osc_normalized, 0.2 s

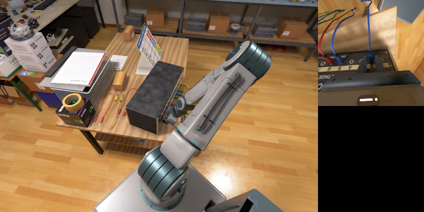R 310 -294 823, 37 16 -92, -39 92 0, 23. Base. Head -44 52. Camera -22 97 1615, 44 -43 -79, -70 -72 0

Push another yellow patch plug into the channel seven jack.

[-0.051, -0.029, 0.254, -0.030, 0.068, -0.064, 0.54, -0.001, 0.000, -0.001, 0.000, 0.000]
